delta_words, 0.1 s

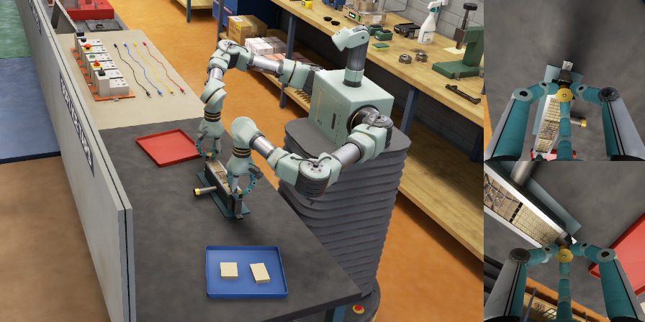R -43 1020 1750, -1 100 0, -58 0 81, 21, tips 0 -18 145, 16 9 145, -16 9 145. L 64 1020 1510, 0 100 0, -33 0 -95, 21, tips 0 18 145, 15 -10 145, -17 -8 145. Base. Camera 1109, 4 51 86, 100 -7 0

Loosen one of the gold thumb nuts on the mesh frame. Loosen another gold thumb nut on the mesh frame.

R right 2 up 2 near 1 ccw 32 close 15t500521488i472484480m527484480 L right 1 up 2 ccw 34 close 15t500477486i471515480m529517479 B500500500
